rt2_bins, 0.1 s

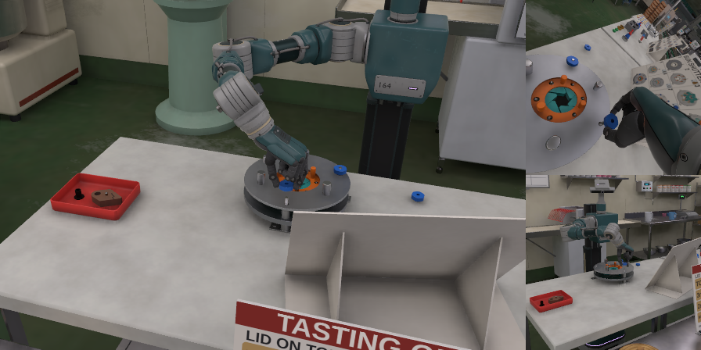R 594 -182 124, 0 0 -100, -8 100 0, 15, tips 15 26 124, 15 67 125, 7 45 63, -10 43 56, -22 42 51. Base. Camera 1509 13 718, -82 -22 -52, -27 96 2

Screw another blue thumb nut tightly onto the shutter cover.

0 128 128 128 128 128 129 253 128 126 129 128 130 129 128 128 128 128 128 128 128 128 128 128 128 128
